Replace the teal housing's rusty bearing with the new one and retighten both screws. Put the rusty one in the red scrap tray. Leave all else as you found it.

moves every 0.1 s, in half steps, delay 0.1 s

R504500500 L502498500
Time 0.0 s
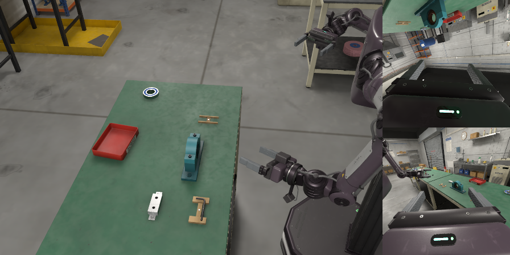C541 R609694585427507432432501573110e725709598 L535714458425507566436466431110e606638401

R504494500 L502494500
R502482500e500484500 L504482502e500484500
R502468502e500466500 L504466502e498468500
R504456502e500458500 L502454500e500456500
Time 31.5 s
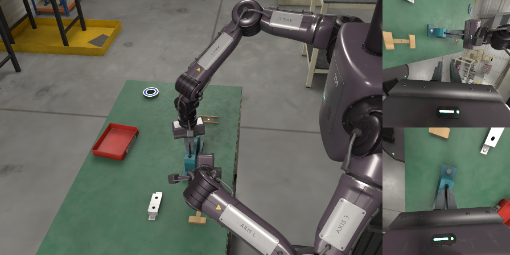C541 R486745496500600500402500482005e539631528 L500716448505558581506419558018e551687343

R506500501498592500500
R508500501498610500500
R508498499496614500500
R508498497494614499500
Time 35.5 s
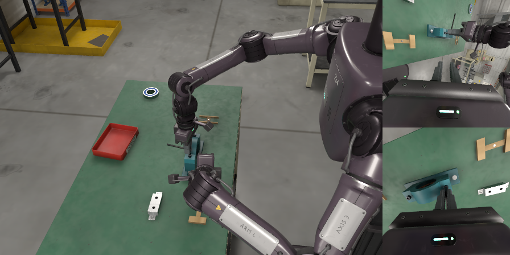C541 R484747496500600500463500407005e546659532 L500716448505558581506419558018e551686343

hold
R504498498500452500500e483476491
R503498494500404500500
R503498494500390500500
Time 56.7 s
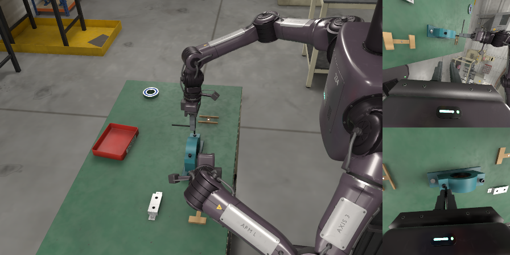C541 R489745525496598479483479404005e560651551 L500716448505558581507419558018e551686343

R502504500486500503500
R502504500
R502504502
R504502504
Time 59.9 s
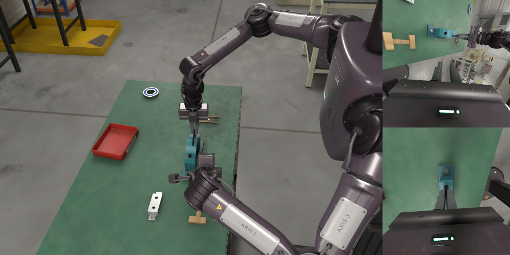C541 R491747523500600501600500502005e552642546 L500716448505558581507419558018e551686343

R508498497500388500500e487476491
R508498499498388498500e489476489
R506498499498388498500e489478487
R506498499500388500500e493490493
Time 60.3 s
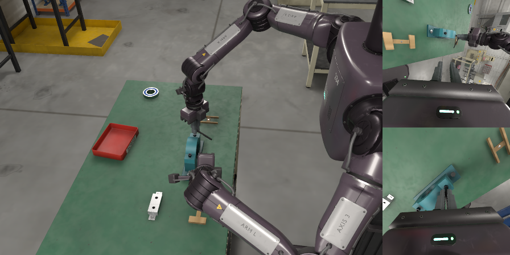C541 R492747524500600500563500578005e551636545 L500716448505558581507419558018e551686343

R504498502500388502500e500500498
R504498502498388500500e498504500
R502498502500388500500e496502496
R500498502500388500500e493502495
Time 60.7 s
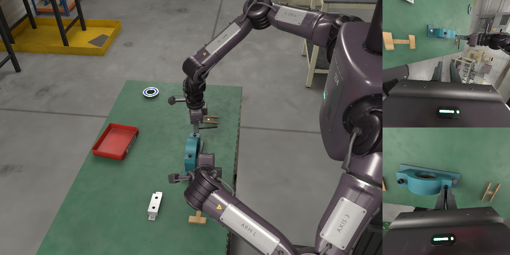C541 R492747525500600500482500598005e551635545 L500716448505558581507419558018e551686343

R500498500500388500500e494506497 L502498498
R498498500500388500500e493506495
R498498498498388498500e491504491
R498498498498392500500 Le496500502
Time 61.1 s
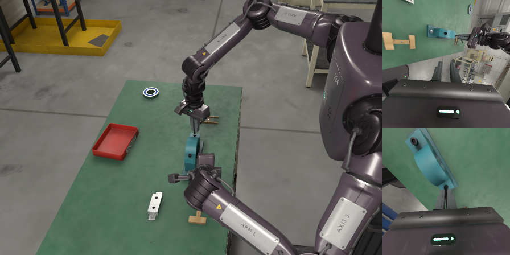C541 R491747526500600500414500550005e551635545 L500716448505559581507419558018e551686343

R498496496500416500500e487494489
R500494496500444500500
R502490496498472500500
R502484496
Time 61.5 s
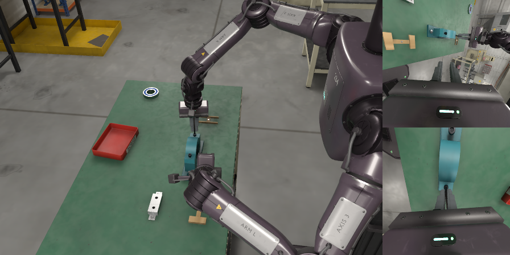C541 R491747526500600500400500497005e549633543 L499716448505559581507419558018e551686343

R504486496
R504492500500510500500
R504498500500550500500
R506500499500592500500
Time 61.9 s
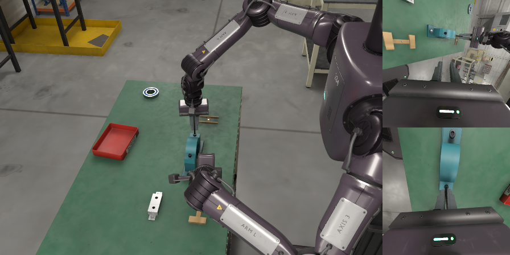C541 R491745525500600499400500504005e550632544 L500716448505558581507419558018e551686343

R508500499498610500500
R510498499496612502500
R510498495494612501500
R505498493492614499500
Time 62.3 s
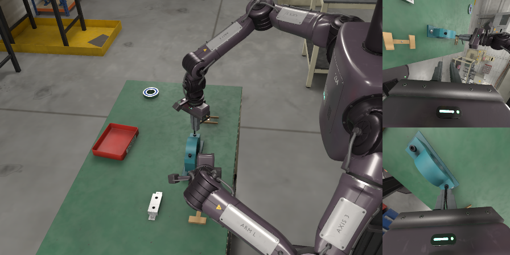C541 R492745525498600498435501576005e554637548 L499716448505558581507419558018e551686343

R503498494490614499500e515522511
R503500494488612499500
R503498494488612497500
R502498496485614493500
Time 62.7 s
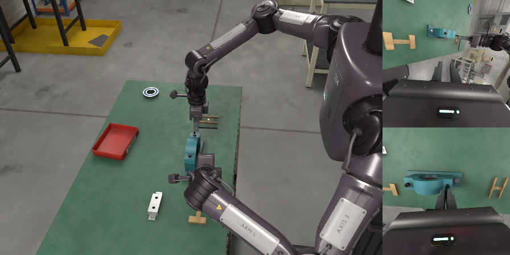C541 R492745524495600492517509598005e558642552 L500716448505558581507419558018e551686343

R499498494483614491500
R498498496483612491500e510516505
R498498496483610489500
R498496496481610488500
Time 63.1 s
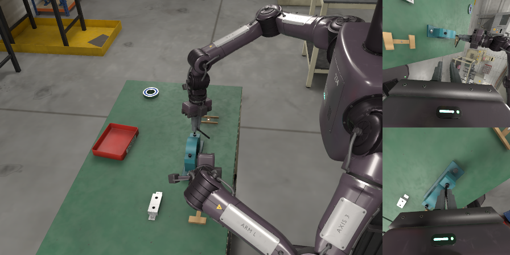C541 R492745523491598485586515548005e563647554 L500716448505558581507419558018e551686343

R498498498480612484500
R496498500480612482500
R496498502480610480500
R498498502480610480500
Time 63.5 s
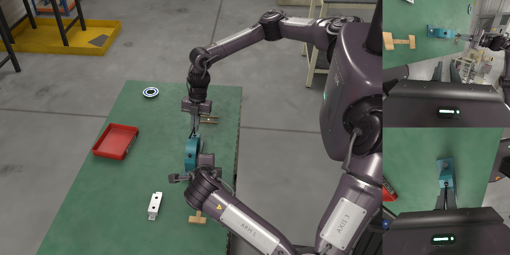C541 R490745523488597479593504464005e566652555 L500716448505558581507419558018e551686343

R498498502480610478500
R498498502480608476500e504514496
R500500504482608474500
R500500504482608474500
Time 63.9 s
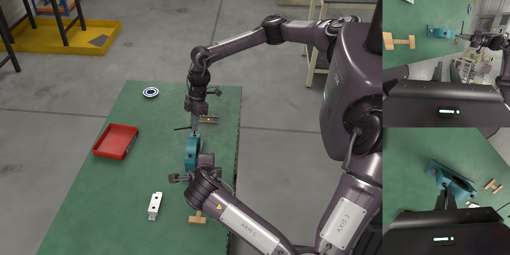C541 R489745524486596475534481408005e569656556 L500716448505558581507419558018e551686343

R502500504482608474500e502514496
R504500504486602473500
R504500502490562483500
R504500498495520494500
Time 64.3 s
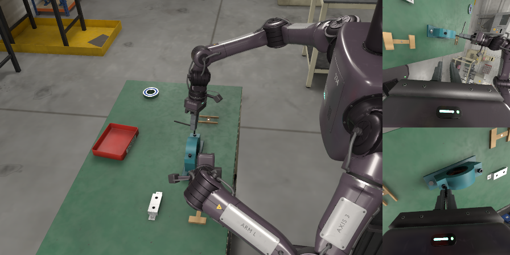C541 R490745526486596475457471415005e570660555 L500716448505558581507419558018e551686343

R502502500500504500500
R502504500
R504502502
R506502503
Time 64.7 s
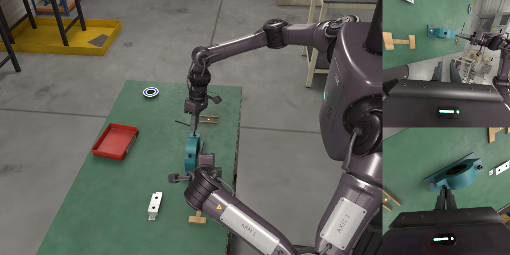C541 R490746526485596474453471417005e571660555 L500716448505558581507419558018e551686343

R506502503
R506502503502500498500
R504502498515500491500
R501502494529500483500
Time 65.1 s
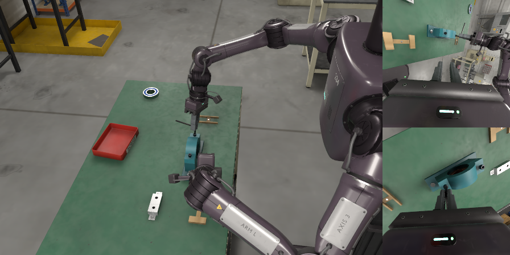C541 R490746527486596476452472417005e571660555 L500716448505558581507419558018e551686343

R499502492532498481500
R499504492531498483500e434484454
R501502494519500490500e455480470
R502498496
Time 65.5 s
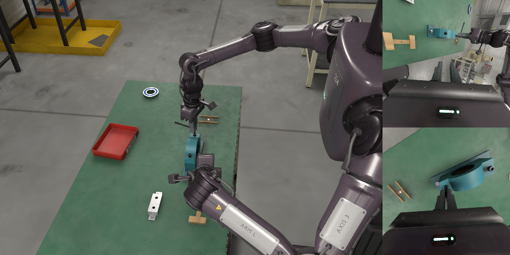C541 R489747525500600500451499413005e559658547 L499716448505558581507419558018e551686343

hold
hold
hold
hold
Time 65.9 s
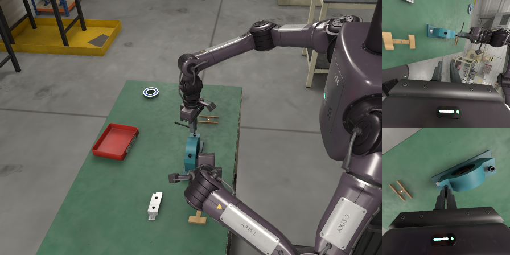C541 R489747525500600500451500413005e557657546 L500716448505559581507419558018e551686343

R501498494500454500500
R501498492500406500500
R501498490500392500500
R503498490500392500500e488480495
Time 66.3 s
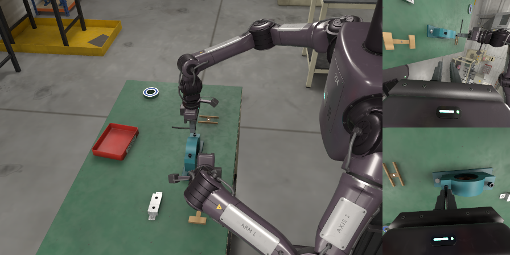C541 R489747525500600500494500400005e556656546 L500716448505558581507419558018e551686343

R503498490500390500500e488480495
R505498491500390500500e488482495
R505498491500392500500e488480495
R507498493500392498500
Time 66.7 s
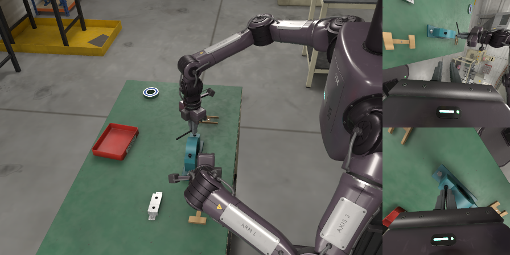C541 R490747524499600501570501429005e555651546 L500716448505558581507419558018e551686343

R507498493500390500500
R508498495498392500500
R508498495498392500500
R508498497500392500500
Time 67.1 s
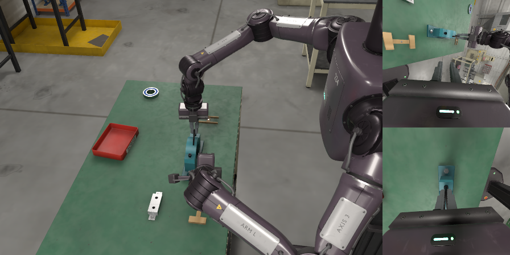C541 R491747523500600500600500504005e554647547 L500716448505558581507419558018e551686343

R508498497500392500500e487474493
R508498499500390500500e487474493
R506498499500390500500
R506498501500392500500
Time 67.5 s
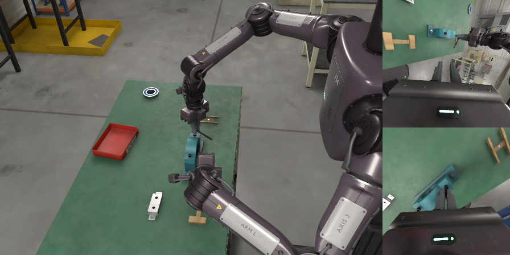C541 R492747524500600500564500577005e553642547 L500716448505558581507419558018e551686343

R504498502500392500500
R504498502500392500500
R502498502500392500500
R500498502500392500500
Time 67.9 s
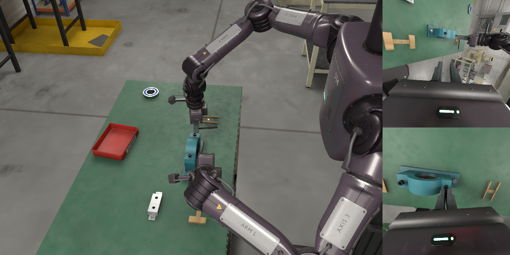C541 R492747525499600500486499599005e552638546 L500716448505558581507419558018e551686343

R500498502500390500500
R498498500500390500500e489494489
R498498500500392498500e491506491
R498496498500396500500e493508493 Le496500502
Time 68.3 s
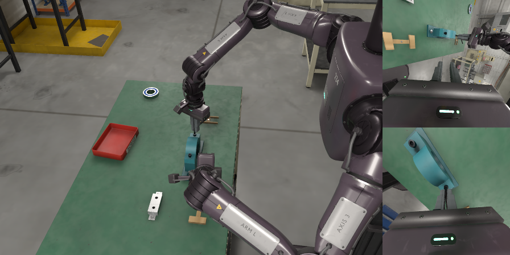C541 R491747526500600500417500555005e551634545 L500716448505558581507419558018e551686343

R498496498500418500500
R500494496498446500500
R502490496500472500500
R502484496
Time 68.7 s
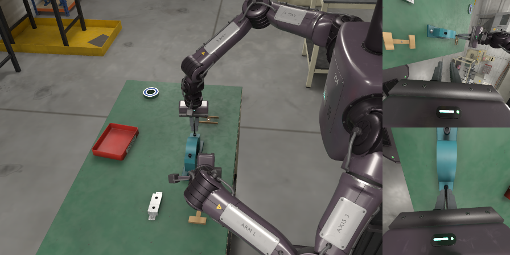C541 R491747526500600500400500504005e550633544 L500716448505559581507419558018e551686343

R502486496
R504492500498510500500
R506496501498550502500
R506498499498592502500
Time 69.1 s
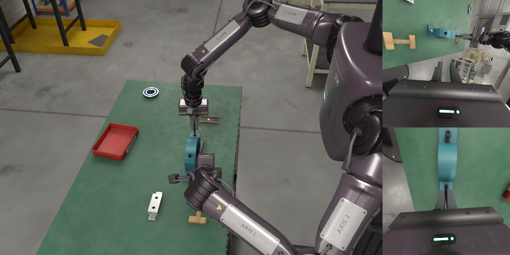C541 R491745526500600500401500511005e550632544 L500716448505558581507419558018e551686343

R508500497498610500500
R508500497496614500500
R506498495494614501500
R505498493492612501500
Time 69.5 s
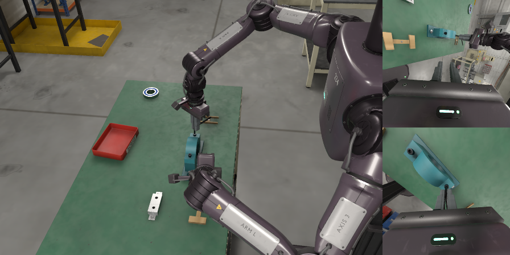C541 R492745525498600498442501581005e554638548 L500716448505558581507419558018e551686343

R505498493490612499500
R503498494488614499500
R501498494488614497500
R501498494486612495500e513518507
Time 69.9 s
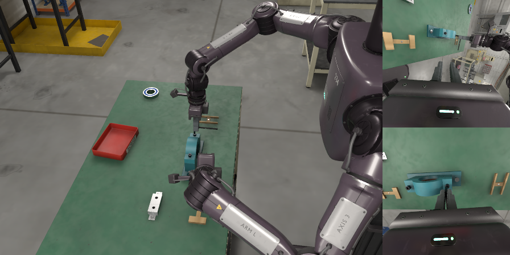C541 R492745524495600492525509596005e559644552 L500716448505558581507419558018e551686343

R500498496483612493500
R498498496481612492500
R498498496481612490500
R498498498481612488500
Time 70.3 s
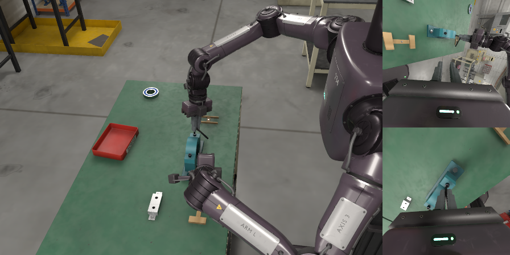C541 R491745523491598485590515541005e563648554 L500716448505558581507419558018e551686343

R498498498481612486500
R496498500478610484500e510516501
R496498502478610484500
R498498502478610480500
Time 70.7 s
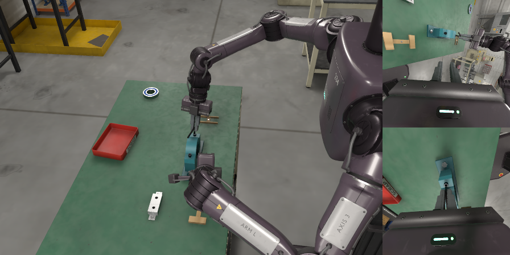C541 R490744524487597479590503457005e567653556 L500716448505558581507419558018e551686343

R500498502478608478500
R498498504480610478500
R501500506480610476500
R502500504480608474500e499516494
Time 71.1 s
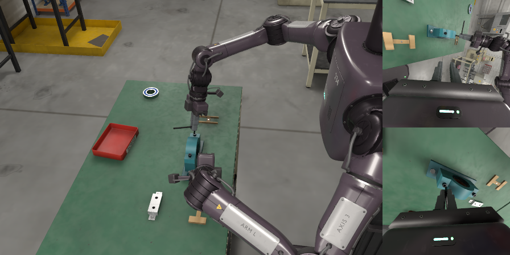C541 R489745525484596477526481405005e570657556 L500716448505558581507419558018e551686343

R502500504480608474500
R502498504484600475500
R504500502491562485500
hold
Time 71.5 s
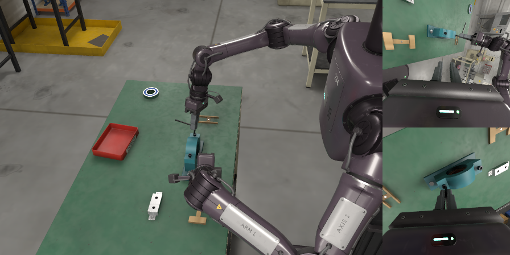C541 R490745526484596476451471418005e572661555 L500716448505558581507419558018e551686343

R502502498
R502504498500500500500
R504504500
R506502503
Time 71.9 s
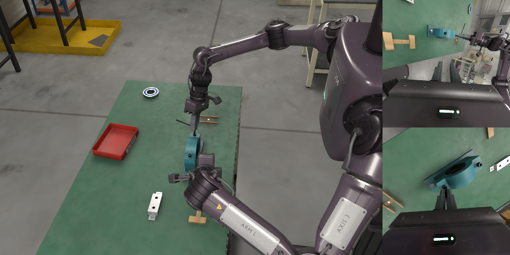C541 R490746526484596476447471420005e572662555 L500716448505558581507419558018e551686343

R507502505
R506502503502500498500
R504502500513500491500e465488485
R501502494526500482500
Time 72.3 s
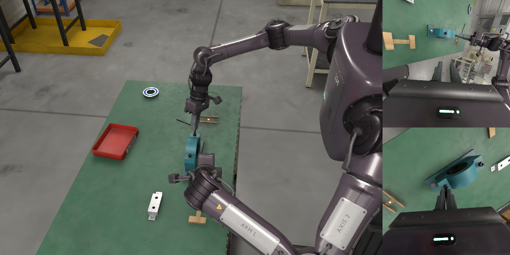C541 R490746527485596477447472420005e572662555 L500716448505559581507419558018e551686343

R499502492532500479500
R499502492530500481500e431490450
R501500494517500488500e451486466
R502498496
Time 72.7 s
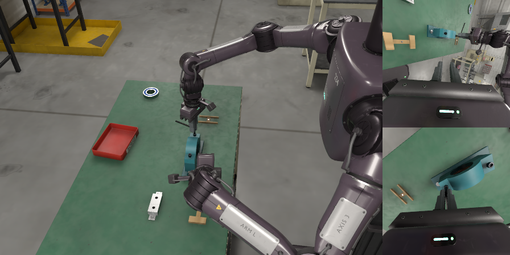C541 R489747526499600500445499417005e559659547 L499716448505558581507419558018e551686343

R502498498500500500500
hold
hold
hold
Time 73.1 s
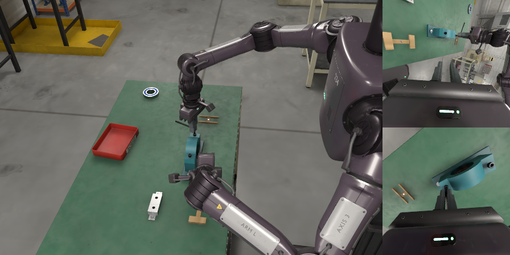C541 R489747526500600500444500417005e557658546 L500716448505559581507419558018e551686343

R501498494500452500500e486478495
R501498492500406500500
R501498492500392500500
R503498492500390500500e488480495
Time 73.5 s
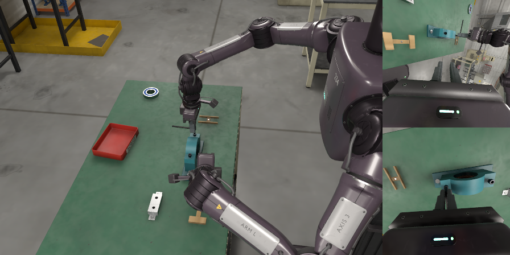C541 R489747525500600500487500401005e556654546 L500716448505558581507419558018e551686343

R503498492498390500500e488478495
R505498491498390500500e488480495
R505498491500390500500
R507498493500390500500
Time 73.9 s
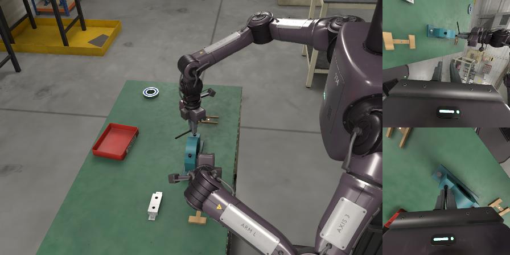C541 R489747524500600500566500425005e554650546 L500716448505558581507419558018e551686343

R507498493500392500500
R508498495500392500500
R508498495500390500500
R508498497500390500500e487476493
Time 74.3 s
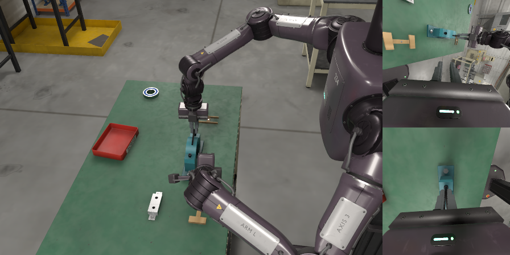C541 R491747523500600500600500499005e553646547 L500716448505558581507419558018e551686343

R508498499500390500500e491476495
R508498499500390500500e491484495
R506498501500390500500
R506498501500390500500
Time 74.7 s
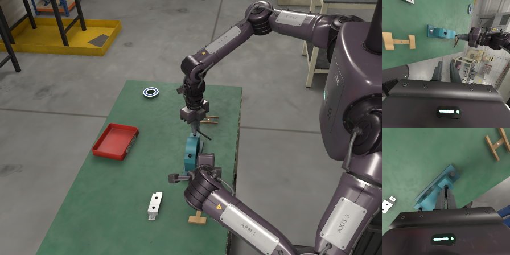C541 R492747524500600500566500575005e553641547 L500716448505558581507419558018e551686343

R504498502500390500500
R504498502500390500500
R502498502500390500500
R500498502500390500500
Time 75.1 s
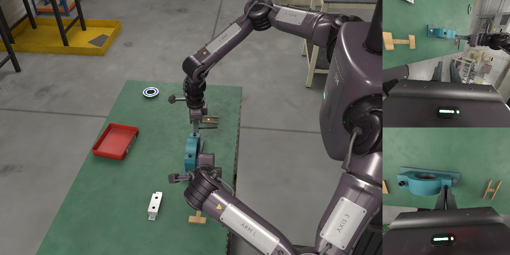C541 R492747525499600500488500599005e552636546 L500716448505558581507419558018e551686343

R500498502500390500500e489496493
R498498500500390500500e493506495
R498498500500390500500e493508495
R498496500500394500500e493506495
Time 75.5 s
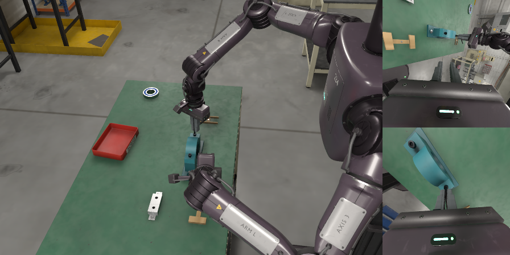C541 R492747526500600500417500556005e551634545 L500716448505558581507419558018e551686343

R498496498500418500500
R500494498500446500500
R502488496500472500500
R502484496
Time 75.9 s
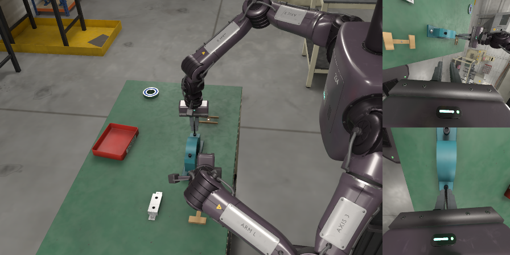C541 R491746526500600500400500505005e550633544 L500716448505558581507419558018e551686343

R502488496
R504494502500510500500
R506498501500550500500
R506498499498592500500
